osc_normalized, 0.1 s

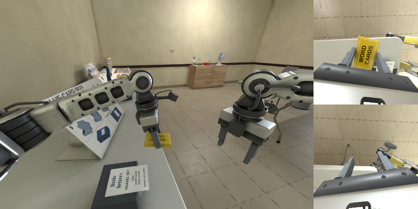R 391 -240 137, 0 0 -100, -86 -50 0, 68. L 448 -6 136, 0 -24 -97, -100 1 0, 58. Base. Camera 132 -1 412, 91 -1 -42, -1 -100 0

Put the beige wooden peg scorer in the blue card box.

[0.000, 0.000, 0.000, 0.000, 0.000, 0.000, -0.24, 0.000, 0.000, 0.000, 0.000, 0.000, 0.000, -0.01, -0.015, 0.001, 0.071]
